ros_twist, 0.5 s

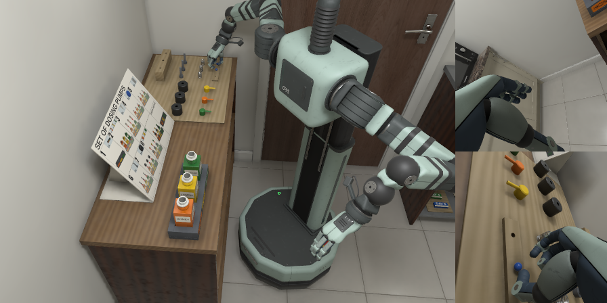R 37 -633 35, 0 0 -100, 99 17 0, 12, tips 14 22 91, 14 58 91, 5 36 62, -8 34 55. L 340 418 193, 1 0 -100, -100 6 -1, 81, tips 13 10 103, 18 -89 104, 3 -89 105, -11 -90 102. Base. Camera 831 685 1067, -38 -57 -73, -84 55 0

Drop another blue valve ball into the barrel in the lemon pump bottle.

right_twist: {linear: {x: -0.001, y: -0.001, z: -0.040}, angular: {x: 0.00, y: 0.00, z: 0.00}}
right_gripper: {position: 0.012}
right_thumb: {thumb_x: 0.000, thumb_y: 0.000, thumb_z: 0.000}
right_index: {index_x: 0.000, index_y: 0.000, index_z: 0.000}
right_middle: {middle_x: 0.000, middle_y: 0.000, middle_z: 0.000}
right_ring: {ring_x: 0.000, ring_y: 0.000, ring_z: 0.000}
left_twist: {linear: {x: 0.000, y: 0.000, z: 0.000}, angular: {x: 0.00, y: 0.00, z: 0.00}}
left_gripper: {position: 0.081}
left_thumb: {thumb_x: 0.000, thumb_y: 0.000, thumb_z: 0.000}
left_index: {index_x: 0.000, index_y: 0.000, index_z: 0.000}
left_middle: {middle_x: 0.000, middle_y: 0.000, middle_z: 0.000}
left_ring: {ring_x: 0.000, ring_y: 0.000, ring_z: 0.000}
cmd_vel: {linear: {x: 0.000, y: 0.000}, angular: {z: 0.000}}
